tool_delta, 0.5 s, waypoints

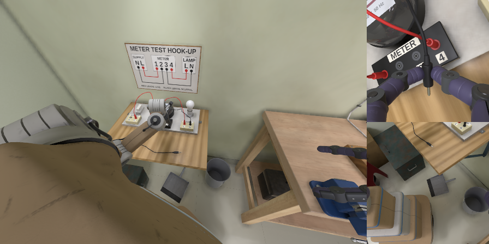R 294 248 111, -58 68 44, 71 16 69, 126, tips 0 -74 146, 0 74 147. L -122 534 548, -3 85 53, 78 35 -52, 5, tips 0 11 145, 0 -11 146. Base. Camera 647, 0 71 70, 100 0 0

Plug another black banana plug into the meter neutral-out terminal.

R500500500 L522493499525545456495t500476487i500535477 B500500500
